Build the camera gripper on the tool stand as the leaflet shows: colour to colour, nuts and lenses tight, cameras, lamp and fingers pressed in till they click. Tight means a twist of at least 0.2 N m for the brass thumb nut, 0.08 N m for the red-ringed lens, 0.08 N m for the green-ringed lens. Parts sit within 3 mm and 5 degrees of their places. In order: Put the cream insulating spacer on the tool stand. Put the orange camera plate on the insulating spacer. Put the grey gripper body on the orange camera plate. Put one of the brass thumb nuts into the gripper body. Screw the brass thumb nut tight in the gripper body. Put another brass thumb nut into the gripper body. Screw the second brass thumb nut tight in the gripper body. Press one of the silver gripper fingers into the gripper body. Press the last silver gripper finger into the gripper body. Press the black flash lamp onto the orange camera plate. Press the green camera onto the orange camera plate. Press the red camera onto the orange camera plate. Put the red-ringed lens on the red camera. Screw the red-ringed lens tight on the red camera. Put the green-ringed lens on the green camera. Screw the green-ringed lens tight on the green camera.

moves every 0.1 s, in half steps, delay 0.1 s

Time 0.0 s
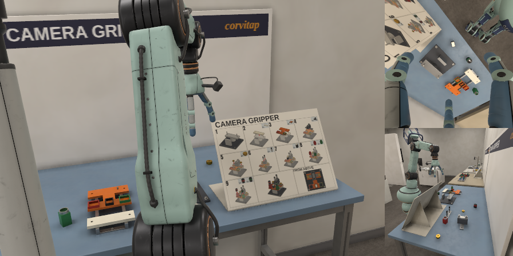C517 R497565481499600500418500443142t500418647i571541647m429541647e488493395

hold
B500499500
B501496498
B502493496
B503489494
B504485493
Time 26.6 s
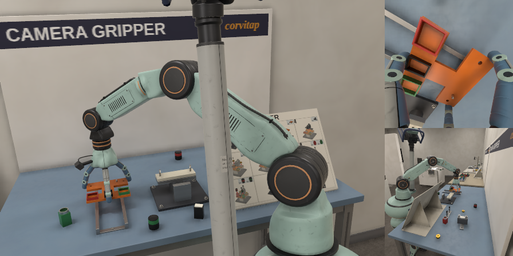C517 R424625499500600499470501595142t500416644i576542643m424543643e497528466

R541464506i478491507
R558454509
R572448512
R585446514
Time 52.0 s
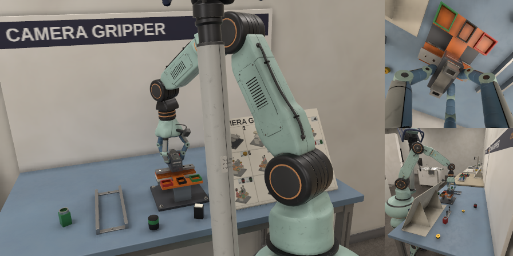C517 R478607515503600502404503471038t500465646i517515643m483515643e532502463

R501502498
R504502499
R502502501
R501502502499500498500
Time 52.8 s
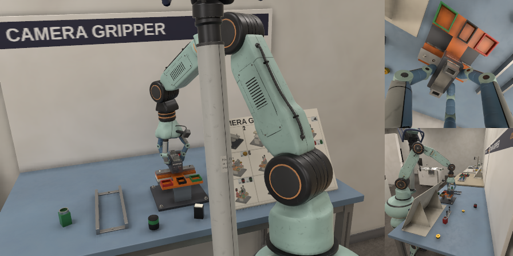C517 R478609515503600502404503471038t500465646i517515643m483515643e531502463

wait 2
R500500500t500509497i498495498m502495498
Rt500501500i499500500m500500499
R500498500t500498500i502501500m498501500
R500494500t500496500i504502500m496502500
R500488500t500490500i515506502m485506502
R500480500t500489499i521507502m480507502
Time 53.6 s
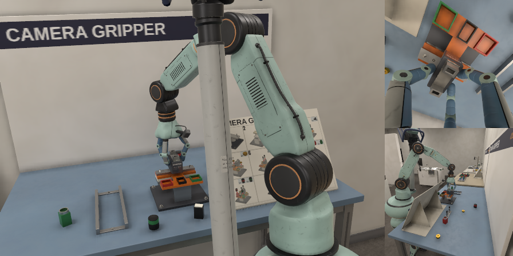C517 R478608515503600502404503471044t500461647i519517643m480517643e532502463

R500470500t500495500i516505503m484505503
R502464499t500501500
R500466500i503500501m497500501
R500474500
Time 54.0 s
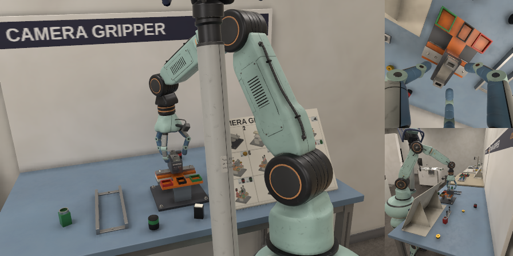C517 R478601515503600502404503471072t500455647i537522647m463523647e533500461

R500484500
hold
hold
hold
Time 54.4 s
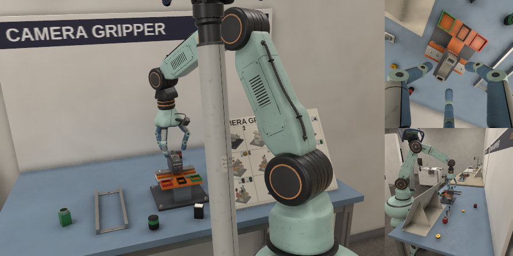C517 R478598515503600502404504471072t500456647i538522647m462522647e534500460

R500496500
R500482500e500480500
R499462502e498460501
R497450505501500502500e500448500
R499450504e499448498
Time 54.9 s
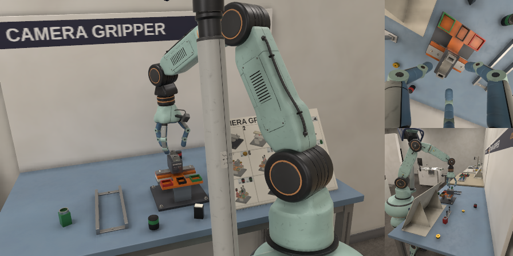C517 R478592515503600502404503471072t500456647i538522647m462522647e534492460

R500452500e498450501
R501464498e495450503
R501486498e491460506
R501502498
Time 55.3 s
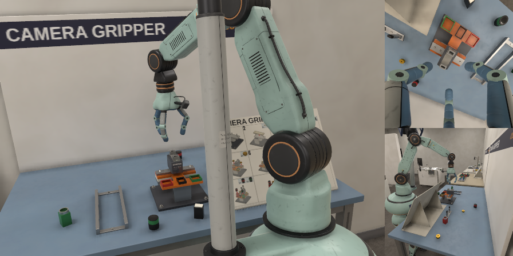C517 R478582516502600502404503471072t500456647i538522647m462522647e533482460

hold
hold
hold
hold
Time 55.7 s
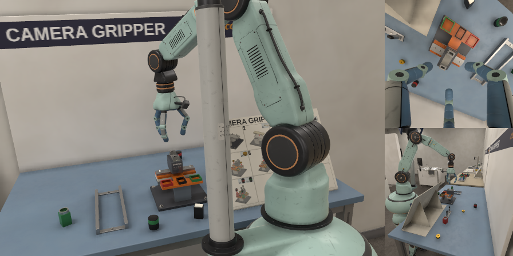C517 R478583515502600502404503471072t500456647i538522647m462522647e533482460

R502496508t500505500i496497500m504497500
R507494511
R520498521t500505500i496497500m504497500
R532506535t500505500i495498500m504497500
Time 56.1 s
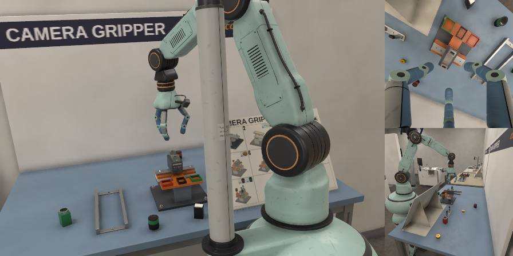C517 R480583517502600502404503471064t500460647i535520647m465520647e534482461

R545514550t500503499i496498499m504498499
R555518560t500514497i483491495m517491495
R568522567t500505499i494496499m507497499
R575524569500500500500t500513497i484491495m516491495
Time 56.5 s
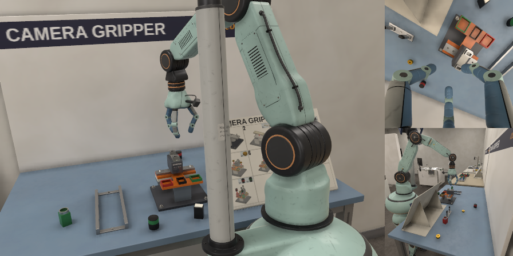C517 R490586528502600502404502471044t500469645i525515645m475515645e536484467

R578526566t500495502i507504503m493504503
R580528565
R581528561i511506503m489506503
R584532558500500500500
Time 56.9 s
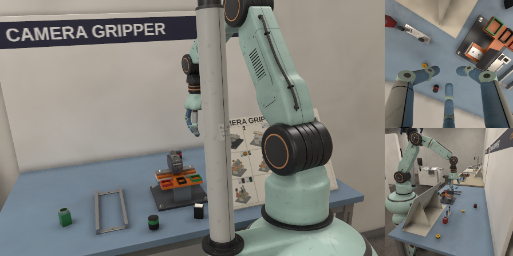C517 R507592543502600501404502471048t500467646i527516646m473516646e540487475

R587534555
R586532551t500499500
R587532547
R589534544
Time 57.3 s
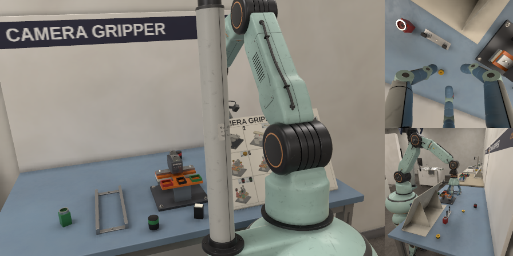C517 R526599555501600500404501471054t500465647i530517647m470518647e546492484

R592534541
R593534539500500500500
R592534535
R596534532
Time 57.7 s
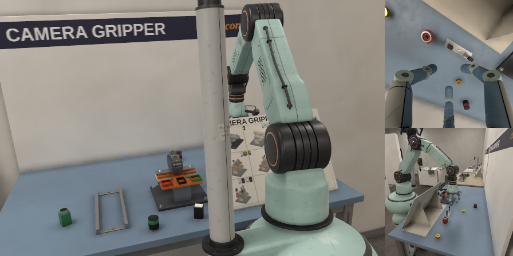C517 R546607564501600500404501471054t500465647i530517647m470518647e554498492

R599532527
R600534525
R597534521500500500500
R596532518
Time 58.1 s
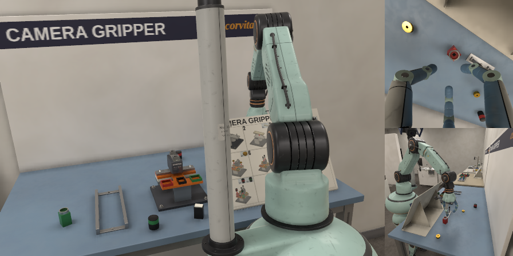C517 R568614570501600500404501471054t500465647i530517647m470518647e564505499

R595530514
R589528509
R578528506
R564524506
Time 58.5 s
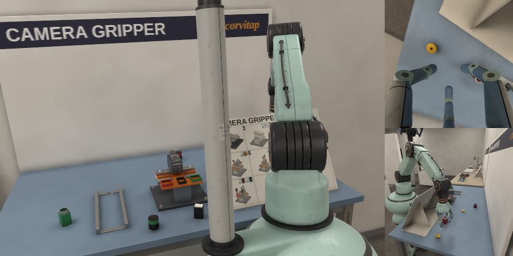C517 R588621573500600500404500471054t500465647i530517647m470518647e574511503

R551522503
R537520500500500500500
R521518501
R506514500
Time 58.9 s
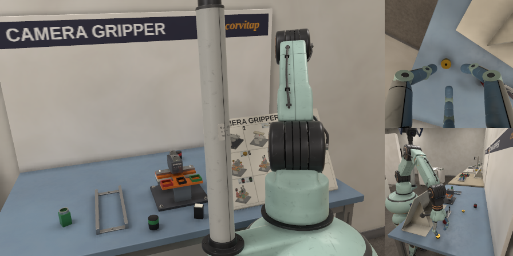C517 R598626574500600500404500471054t500465647i530517647m470518647e578515504

R500508500
hold
hold
R500506500t500506500i496498500m504498500
